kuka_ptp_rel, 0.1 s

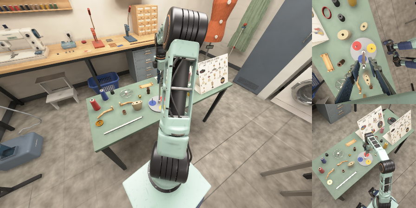R joints 47 33 16 82 -10 67 -106, 471 -327 241, -1 0 -100, -97 24 1, 34. Torso joints 350. Base. Camera -17 87 705, 53 -41 -74, -61 -79 0

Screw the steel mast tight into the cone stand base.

PTP_REL {A1 1.35, A2 0.35, A3 2.11, A4 -0.03, A5 -1.51, A6 0.09, A7 -9.90}
